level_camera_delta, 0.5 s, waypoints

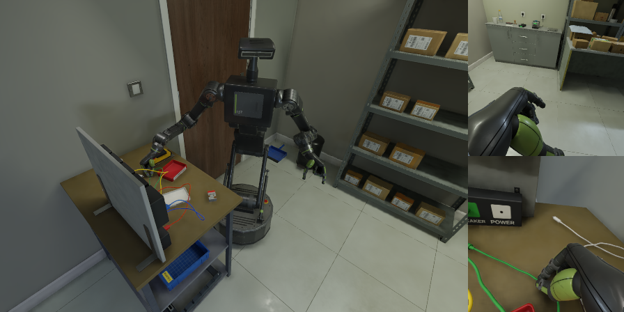R -467 895 989, 14 91 -39, -94 0 -34, 0, tips 19 41 125, 20 50 125, 6 45 63, -10 43 56, -22 42 51. L 428 769 845, -21 75 -63, -95 0 32, 54, tips 15 0 125, 15 -94 126, 7 -44 74, -10 -40 66, -21 -39 59. Base. Camera 909, 2 60 80, 100 -3 0

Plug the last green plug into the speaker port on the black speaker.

R511501548518498507500t498515494i499487494m500500500r500500500l501500500 L500500500500500500501t500500500i500500500m500500500r500500500l500500499 B500500500
